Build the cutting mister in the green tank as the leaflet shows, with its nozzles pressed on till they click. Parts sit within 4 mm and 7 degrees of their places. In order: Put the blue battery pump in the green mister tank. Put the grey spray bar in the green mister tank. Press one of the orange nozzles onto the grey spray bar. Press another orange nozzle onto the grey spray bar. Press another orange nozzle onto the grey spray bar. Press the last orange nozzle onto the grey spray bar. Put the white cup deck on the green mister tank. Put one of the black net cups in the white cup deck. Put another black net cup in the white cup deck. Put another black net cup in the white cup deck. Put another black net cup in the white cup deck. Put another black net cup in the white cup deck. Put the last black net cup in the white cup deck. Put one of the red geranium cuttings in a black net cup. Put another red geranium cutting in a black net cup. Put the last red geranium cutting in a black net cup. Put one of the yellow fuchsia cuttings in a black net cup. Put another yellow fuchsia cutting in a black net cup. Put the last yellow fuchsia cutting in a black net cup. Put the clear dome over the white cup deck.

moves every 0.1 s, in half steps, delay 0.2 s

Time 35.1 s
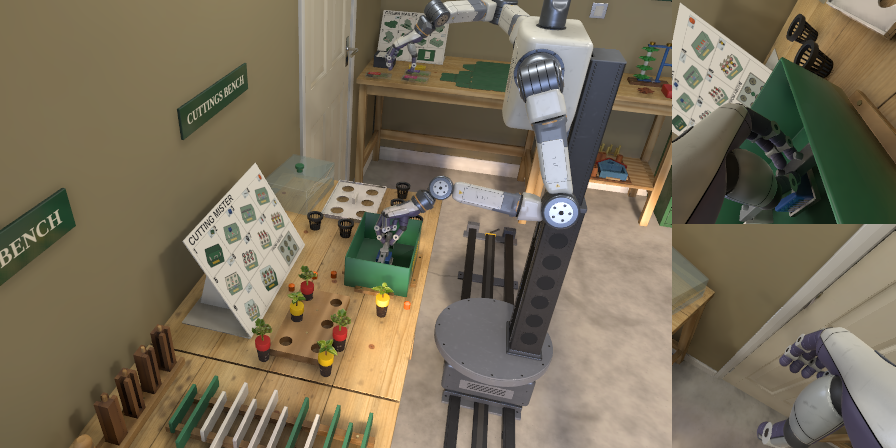C533 R559645743500600500403500526065t514507625i521587625m504587625r488588622l473588609e653601782 L540726581477592468596515475010t515466624i524440626m506442625r490458556l478459551e651684562

L500484500
L498474500
L500474500
L500482500
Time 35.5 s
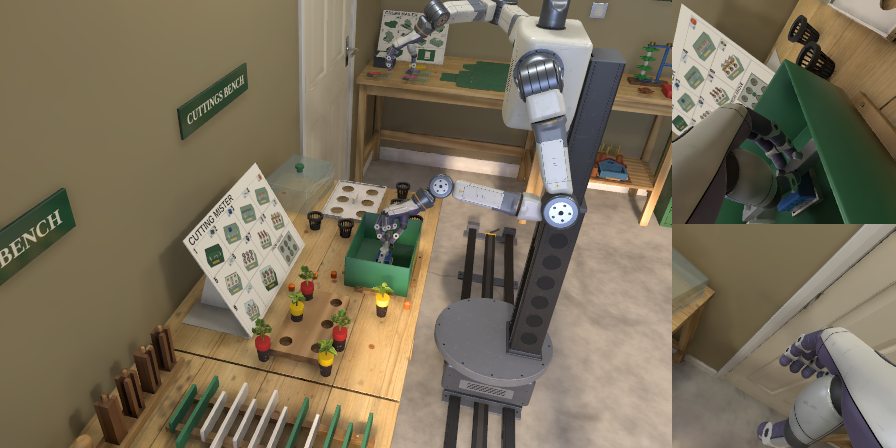C533 R559645743500600500403500526065t514507625i521587625m504587625r488588622l473588609e653601782 L540724581478592468596515475010t515465624i524440626m506442625r490458556l478459551e651684562

hold
hold
hold
L498504502492498510500e508500506
L500508502484496518500e516500512
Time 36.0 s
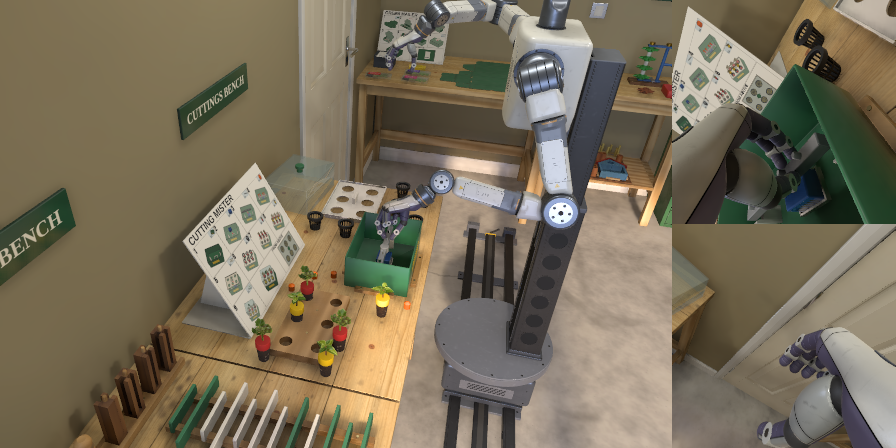C533 R559645743500600500403500526065t514507625i521587625m504587625r488588622l473588609e653601782 L540722581478592469596515475010t515465624i524440626m506442625r490458556l478459551e651684561

L502510504486496516500e516500512
L500506502
L498512502
L496518500
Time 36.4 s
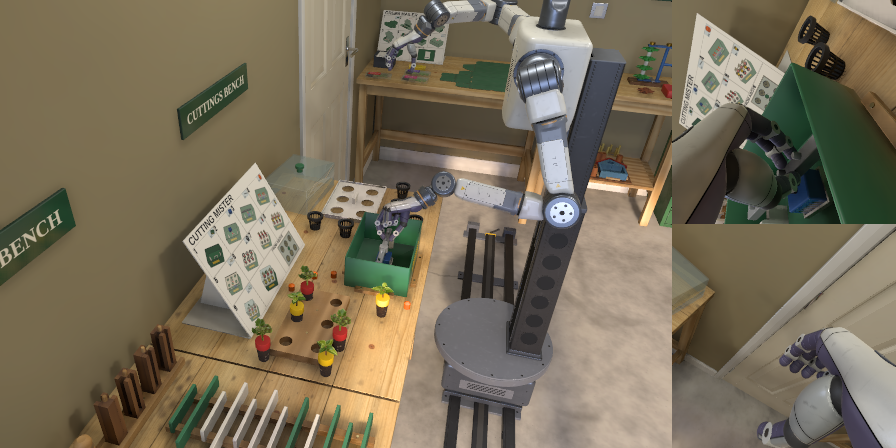C533 R559645743500600500403500526065t514507625i521587625m504587625r488588622l473588609e653601782 L539723581471587461595521476010t515465624i524440626m506442625r490458556l478459551e653684563

L498516500
L502514496
hold
L502512496
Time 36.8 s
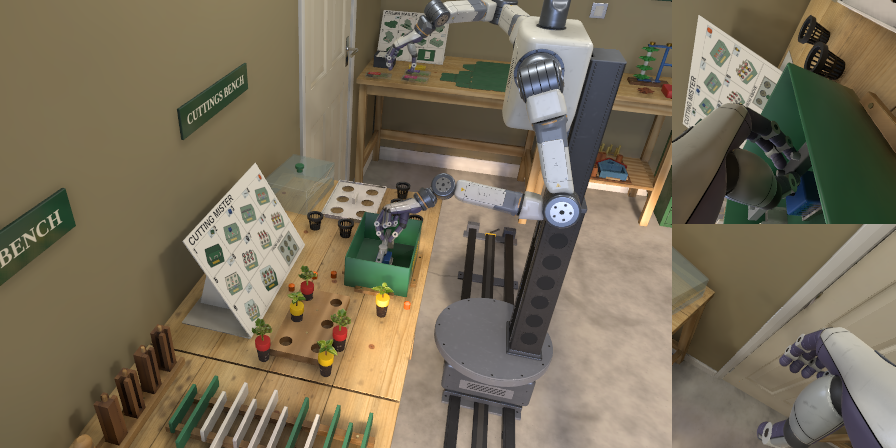C533 R559645743500600500403500526065t514507625i521587625m504587625r488588622l473588609e653601782 L539724582469587461594522476010t515465624i524440625m506442625r490458556l478459551e653684564

L504512498
L506512498
L504512500e500498494
L502512502e494498488
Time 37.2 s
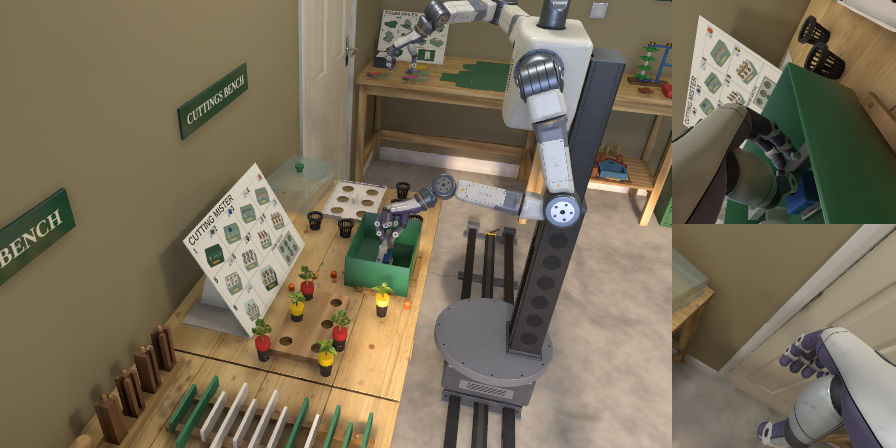C533 R559645743500600500403500526065t514507625i521587625m504587625r488588622l473588609e653601782 L539724581469587461594522476010t515465624i524440625m506442625r490458556l478459551e653684564

hold
L500514502
L500518500
L502522498
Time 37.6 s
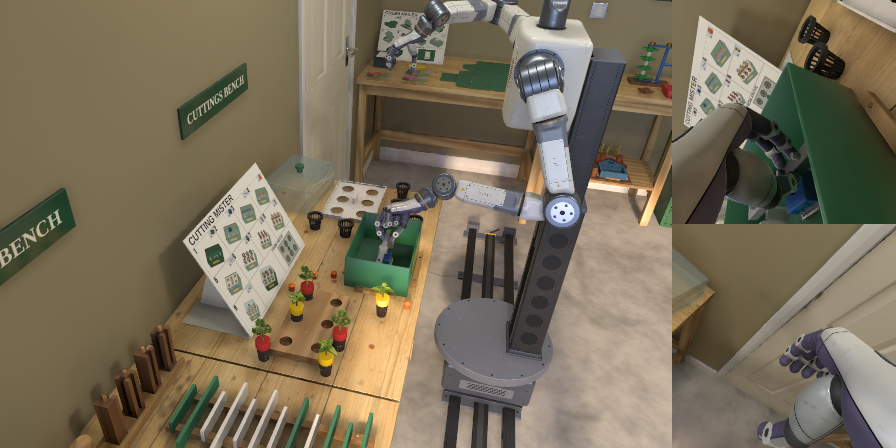C533 R559645743500600500403500526065t514507625i521587625m504587625r488588622l473588609e653601782 L539724582469587461594522476010t515465624i524440625m506441625r490458556l478459551e653684562

L502524498
L502528498t502487496i499508498m500504498
hold
hold
